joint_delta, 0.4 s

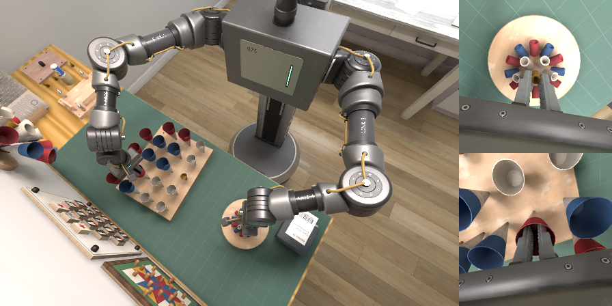R joints 106 25 -128 70 -65 24 -125, 632 -321 121, 0 0 -100, 99 -16 0, 10. L joints 95 21 -107 85 -67 5 92, 589 150 82, 7 -12 -99, -89 -45 0, 14. Torso joints 714. Base. Camera 665 190 925, -32 -25 -91, -49 87 -7

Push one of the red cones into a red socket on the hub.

R524504507510484511504502 L500479512453487501555495 B500500500
